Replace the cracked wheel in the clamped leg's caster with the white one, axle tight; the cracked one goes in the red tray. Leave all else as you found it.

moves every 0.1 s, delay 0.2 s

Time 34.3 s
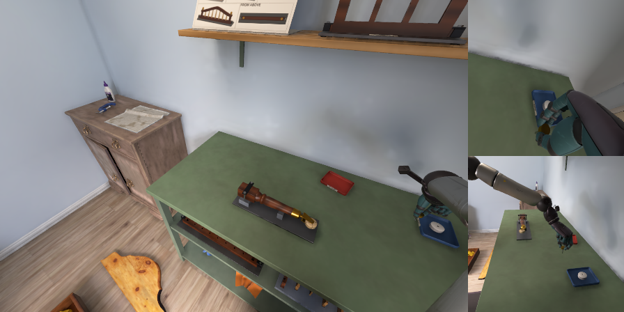C539 R678649350503600497595498530010t515532624i524554625m506560625r490543556l478541551e599564277

R557516499501512499500t500513496i499496499m500491496
R547519500501510499500t500515495i499496498m499490495
R534519499t500513496m499490496
R518513500500503499500t500515495m499490495
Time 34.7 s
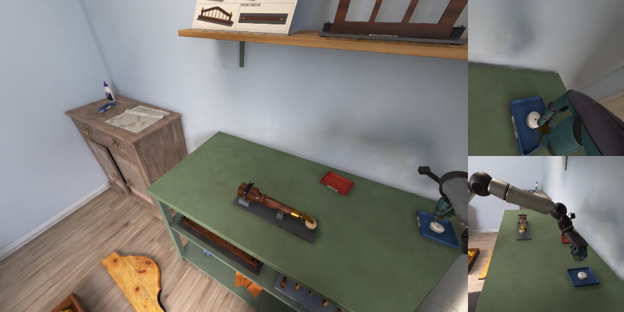C539 R696654350503600497598498517010t515532624i524554625m507560625r490543556l478541551e609582283

Rt499510497i499498500m500492497
R501500500m500492496
Ri499497499
hold
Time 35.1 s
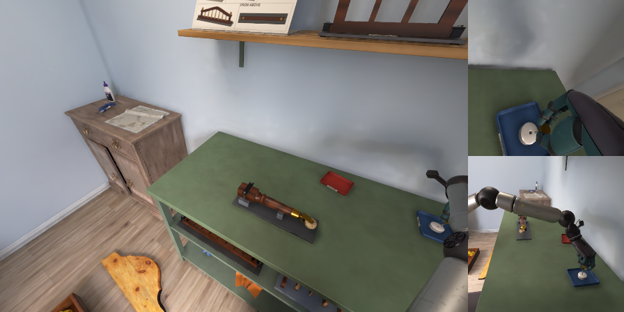C539 R703659350504600496599497513010t515532624i524554625m506561625r490543556l478541551e611589285

R499500499
R499501500
R499503502
R499504503
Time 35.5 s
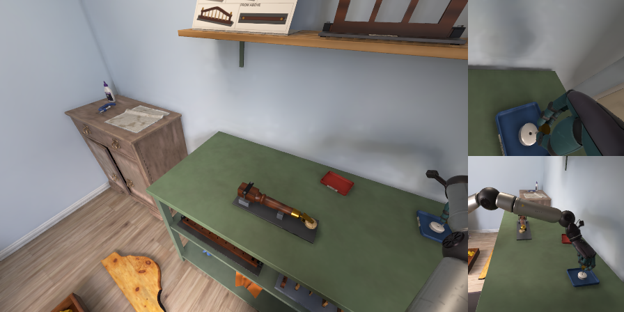C539 R703659350504600496599497513010t514532624i523554625m506560625r490543556l478541551e611590285

R499505502
R499505501
R499505500
R499505499
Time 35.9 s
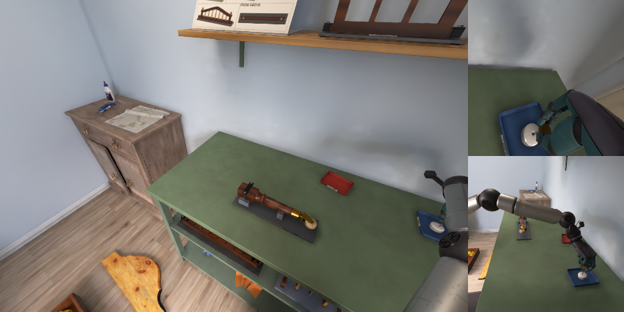C539 R703661351504600496599497513010t514532624i523554625m506560625r490543556l478541551e612592286

R499505499
R499506499
R499506499
R499506499
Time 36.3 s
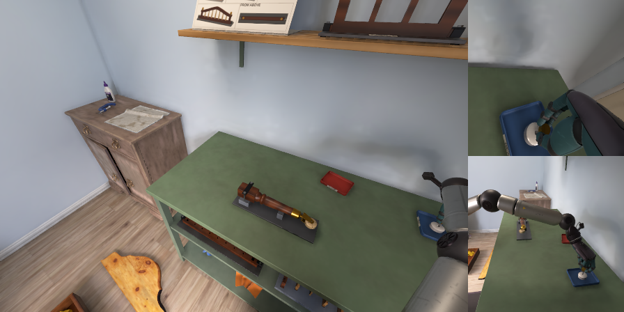C539 R703663352504600496599497513010t514532624i523554625m506560625r490543556l478541551e612592286

R499504499
R499502499
hold
Rt500511496i500498499m500491496
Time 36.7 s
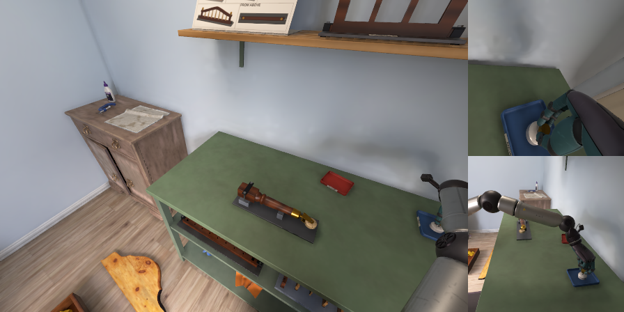C539 R703665351504600496599497513010t514532624i523554625m506560625r490543556l478541551e612593287

hold
hold
hold
hold
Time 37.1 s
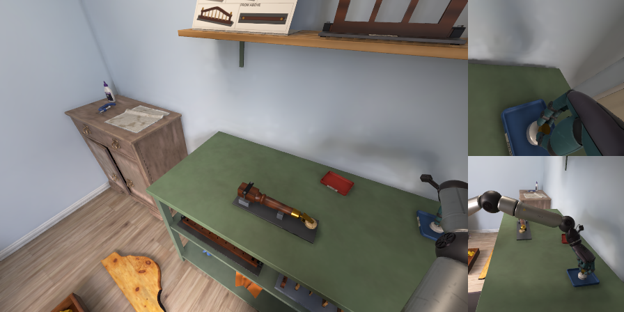C539 R703665351504600496599497513010t515532624i524554625m506560625r490543556l478541551e612593287

R498499500
hold
R498498500
hold
hold
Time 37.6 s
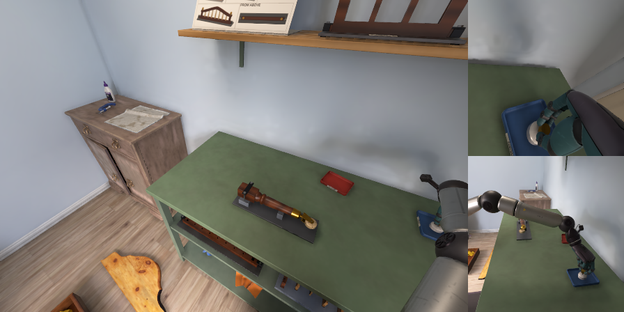C539 R703665352504600496599497513010t515532624i524554625m506560625r490543556l478541551e612593287

hold
Rt501510498m500492497
Rt500504499i500499500m500497499
R499498499t500499500i500501500m500501500
R498497499t500497500i500503500m500503500
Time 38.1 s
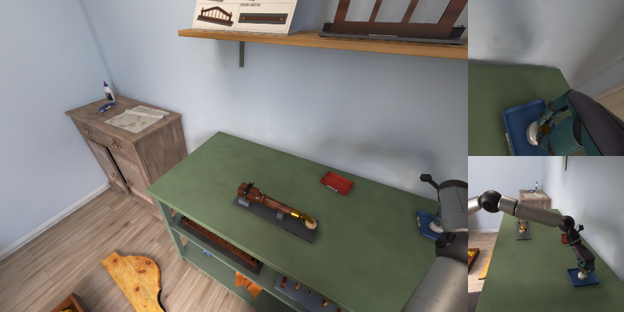C539 R703665352504600496599497513011t515531624i524554625m507561625r490543556l478541551e612593287

R496489499500499500500t500496500i500505500m500504500
R491480499t500486500i500519500m500514500r500500503l500499501
R475475499500497500500t500479500i500526501m500521500r500499504l501498505
R457476498501495500500t500484500i500523500r500498507l500499504
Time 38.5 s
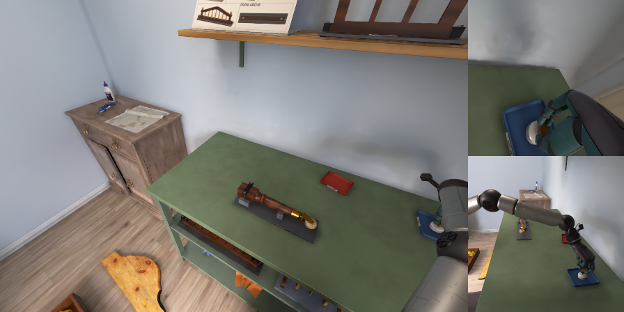C539 R701661352504600496599497514031t515522624i524566625m506570625r490543557l478541552e611590286

R444480498501494500500l500499503e472444486
R438483497500493501500r500500503l500500502
R437487497500493501500r500500502
R437489497500493501500i499501500r500500502l501500502
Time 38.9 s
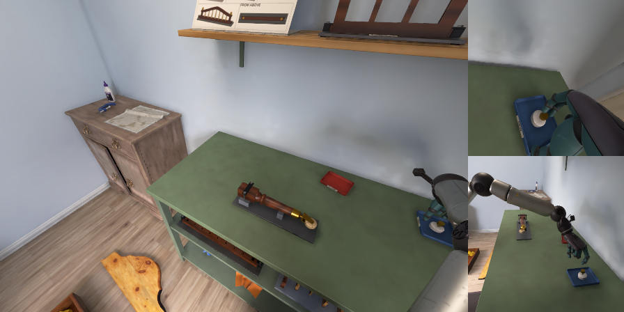C539 R685654351504600498598496521059t515510624i524583625m507584625r490541563l478540556e602571282

R437491498500494501500
R437492497500494501500r500500502l500500502
R437493498500494502500r500499501l500500502
R437493497500493502500
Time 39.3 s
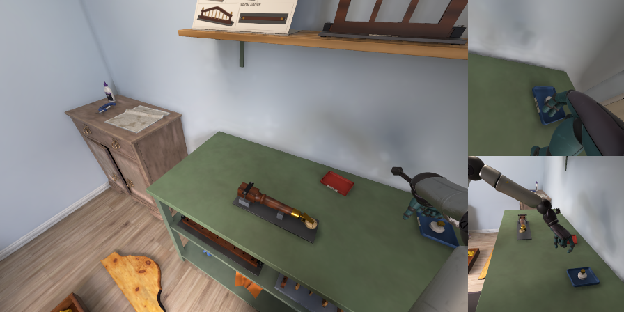C539 R662651351504600498596497529060t515509624i523584625m507584625r490541565l479539558e589557278

R438494497500493501500e471478487
R437494498500493501500e472480486
R437495498500494501500
R437496498500494501500
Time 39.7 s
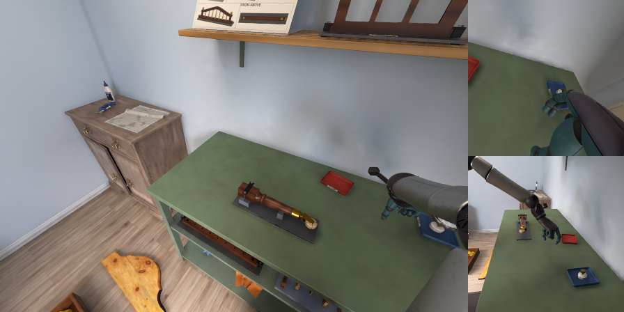C539 R640649350503600499593498537060t515509624i523584625m507584625r490540566l479539559e577548274

R437497497500494501500
R437497497500493501500
R438498497500493501500
R438499498500493501500
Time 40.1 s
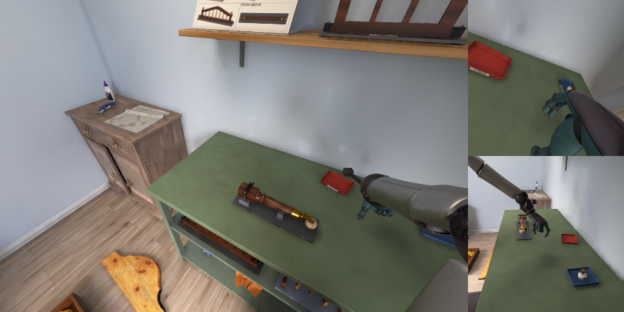C539 R614647350502600499589498545060t515509624i523584625m507584625r490540566l479539559e567543269

R438500498500494501500
R437501498500494502500
R437504497501493502500
R440506497501493501500e489497496
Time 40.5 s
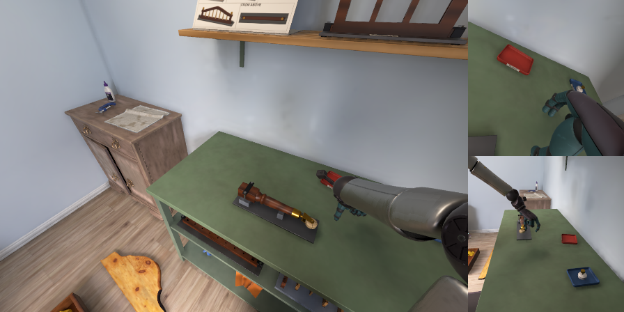C539 R594647349501600500586499551060t515509624i523584625m507584625r490540566l479539559e559539266

R449511497500495501500
R461513498
R478511498
R491505498500499500500
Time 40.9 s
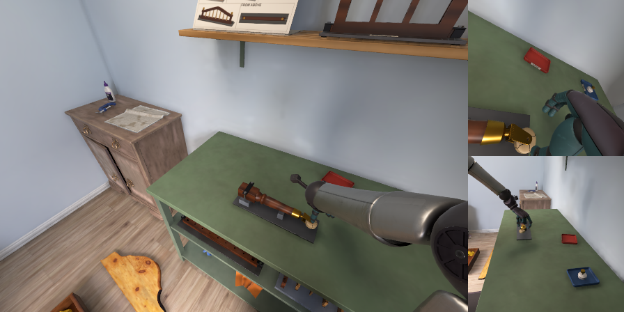C539 R574652349500600500582500557060t515509624i523584625m507584625r490540566l479539559e555539266

hold
hold
hold
hold
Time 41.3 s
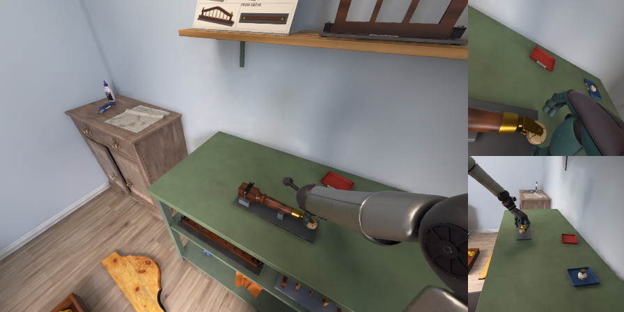C539 R572652349500600500582500557060t515509624i523584625m507584625r490540566l479539559e555539267

hold
hold
R501500499
hold
hold
R501499498
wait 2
R500506498
R500513498
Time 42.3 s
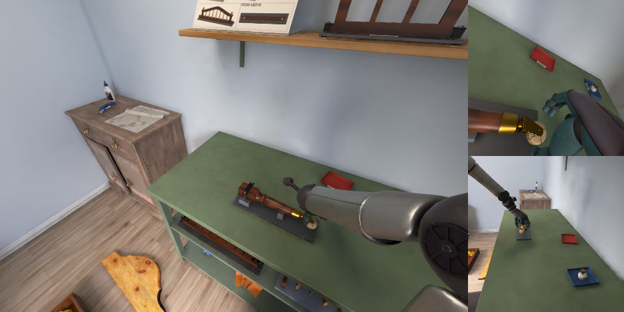C539 R573653349500600500582500557060t515509624i523584625m507584625r490540566l479539559e555539267

R500518499
R501516499t500506500i500495500m500495500
R500511499
Ri500495500m500495500
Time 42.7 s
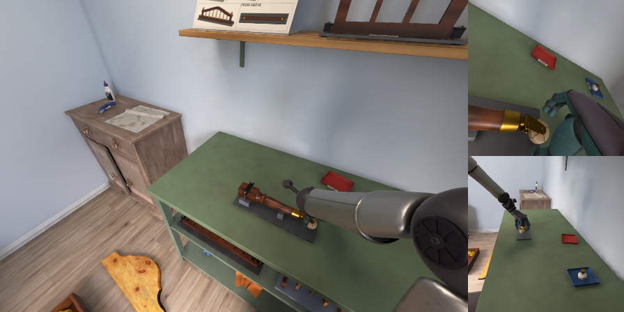C539 R573657349500600500582500557059t515510624i523584625m507584625r490540566l479539559e555541271

R500502498t500504500i500495500m500495500
Rt500504500m500495500
Ri500495500m500495500
R501499499t500504500i500496500m500495500
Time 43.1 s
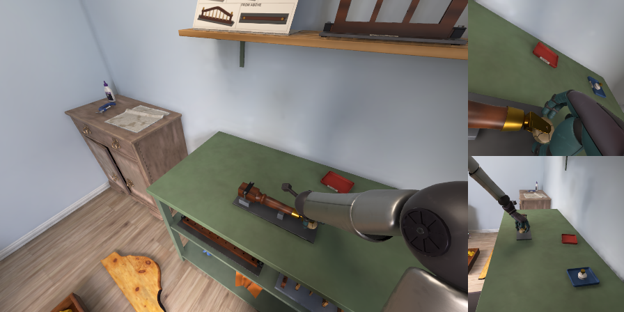C539 R573660349500600500582500557045t515517624i523577625m506576625r490540566l479539559e555542272

Ri500496500m500495500
Rt500500501i500496500m500499500
Rt500499500i500496500
R500499499i500496500
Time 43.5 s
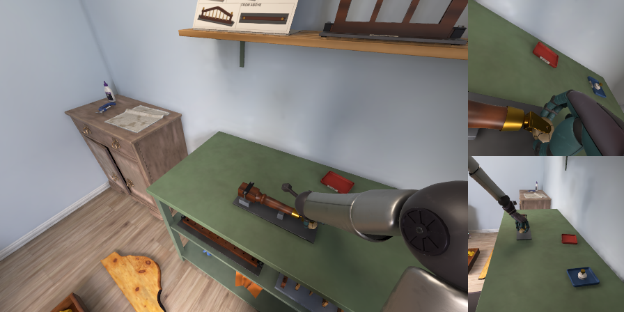C539 R573660349500600500582500557039t515518624i523572625m506573626r490540566l479539559e555542272

Rt500504499i500501500m500498499
Rt501509499i500499500m500496499r500501499l500500499
Rt501509499r500500497l500500497
Ri500497499l501500497
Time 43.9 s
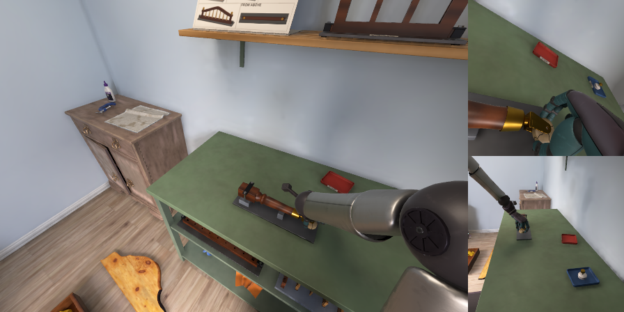C539 R573660349500600500582500557037t515519624i523571625m506573625r490540565l478539559e555542272

Rt500507499i500496499m500495499r500500497
Rt500509499m500494499r500500497l501501498
Rt500510498i499496499l500500498
Rt501511498i499495499m499494498r500500497l500500498
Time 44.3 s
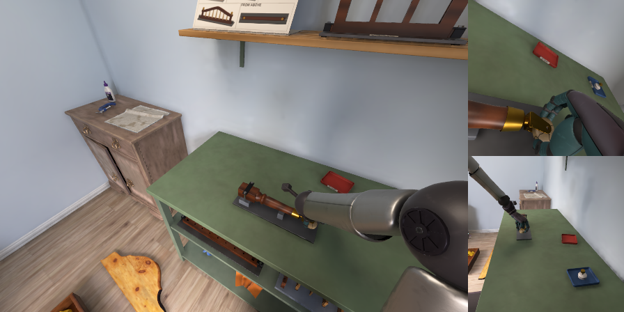C539 R573660349500600500582500557037t515520624i524570625m507572625r490540562l479540556e555542272

Rm499493498r500500497l500500498
R501499498t501511498l500501498
R505499496m500493498r500501498l500501498
R510499493t500512498l500501498
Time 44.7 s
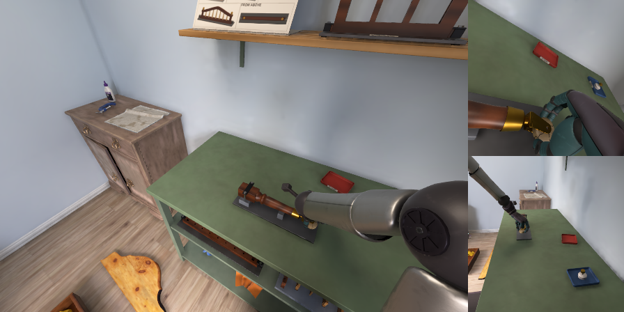C539 R573660349500600500582500557036t515520624i523570625m506572625r491540559l479540553e555542272

R517499489r499501498
R521497488
R527490492500499500500
R530483502500498500500r500502499l500501499
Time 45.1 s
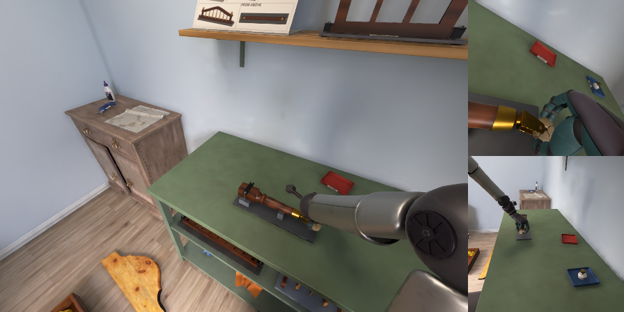C539 R578659346500600500582500557036t515520624i523570625m506572625r490541557l478541551e555541270

R534478518500497500500
R535478534501496500500
R535482545501495500500t501514498i499494499m500492498
R535487550500495500500
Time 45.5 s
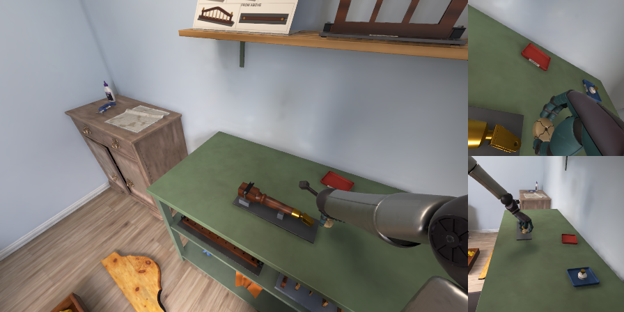C539 R591652353500600500580500561036t515520624i523570625m506572625r490543556l478542551e560541268

R534492551500495500500t501515497
R534495551500495500500e532525529
R534498551501495500500m500491497e533529530
R533501552501495500500e532533531
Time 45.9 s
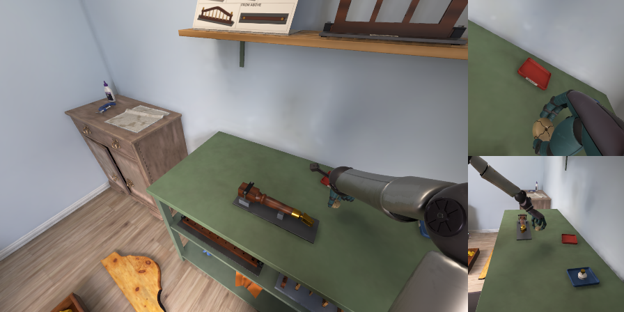C539 R601650370500600499576501565035t515520624i523570625m506572626r490543556l478542551e569548278

R533504552501495500500e530537533
R532507552501495500500e528542534
R532510551501495500500e526548534
R532514551501495499500e523555535
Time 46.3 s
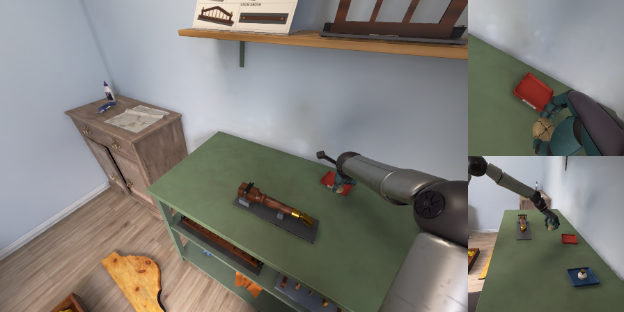C539 R613651389499600499572501570035t515520624i523570625m506572625r490543556l478542551e581560289

R531519550501495499500e520561536
R528524546501496499500
R522528535501497500500
R514528523501498500500
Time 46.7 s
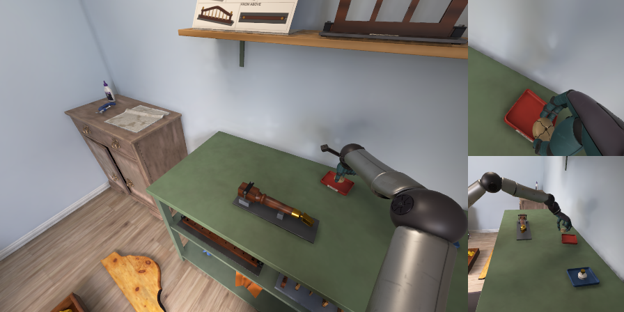C539 R624658407500600499567501574035t515520624i523570625m506572625r490543556l478542551e588581302

R507519511
R502509504t500514497
hold
hold
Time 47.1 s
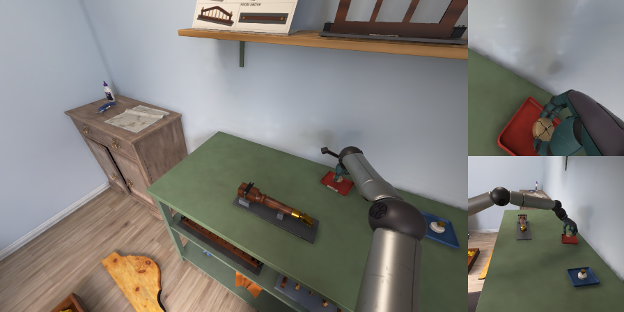C539 R628666413499600500566501575035t515520624i523570625m506572625r490543556l478542551e589594307

hold
hold
R503503497
R506508496
R506514496
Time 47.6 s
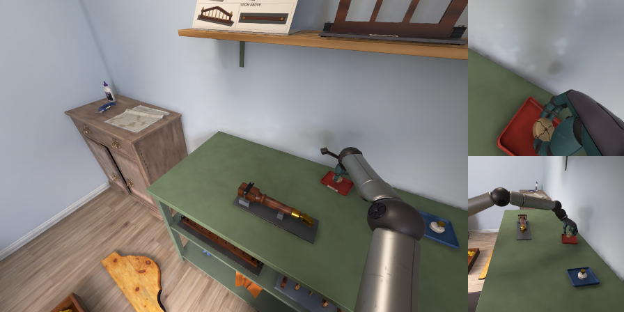C539 R628666414500600500566500575035t515520624i523569625m506572625r490543556l478542551e589594307

R503515497t500511498i500495499m500494498
R501510498t500504500i500498500m500498500
Rt500499500i500501500m500501500
Rt500497500i500503500m500503500
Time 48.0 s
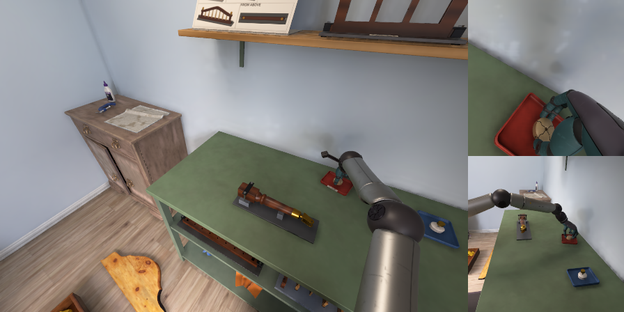C539 R630671413500600500566500575036t514520624i524570625m506572625r490543556l478542551e590596307

Rt500495500i500506500m500505500
Rt500488500i500514500m500512500r500498504l500498503
Rt501491500i500512500m500510500r500499504
Rt501495500r500498507l501498506
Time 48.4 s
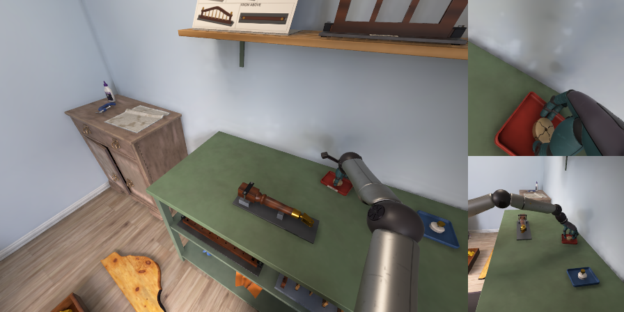C539 R630671413500600500566500575048t514514625i524576625m506578626r490542556l478542551e590596307

Ri500502500m500501500l501499503
R500497499t500508500i500493500m500493500r500499506l501499506
R500489498t500513500i500488500m500488500
R503479496500501500500i500488500m500488500l500500503
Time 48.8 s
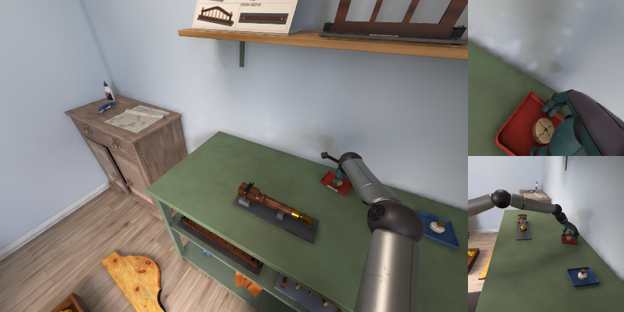C539 R630671413500600500566500575058t515510625i524583625m506583626r490540564l479539557e590596307

R515473485500505500500t500501500i500499500m500499500
R529473474500509500500t500505499i500497500m500497499r500500499l500500499
R541476464500512500500t500500499i500499500r499500500l501500500
R546480460500513500500t500506499i500495500m500494499r500500499l500500499
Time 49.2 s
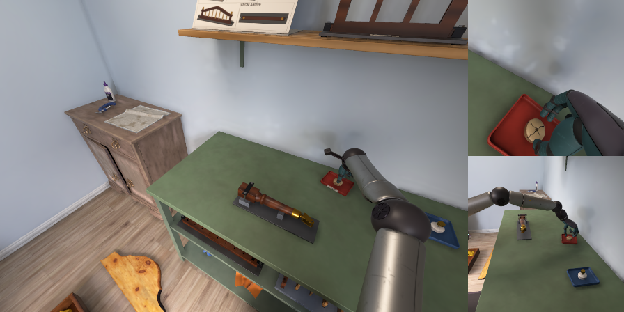C539 R635663409500600500570500571040t515519625i524574625m506575625r490540566l479539560e591591304

R547485459500514500500t500502500i500498500m500498500r500500501l500500501e517485479
R548488458500514500500t500504500i500498500r501500500l500500499
R548490458500514500500t500500501i499500500r500500501l500500501
R549491458500513500500t500503500i500498500m500498500r500500499l501500500
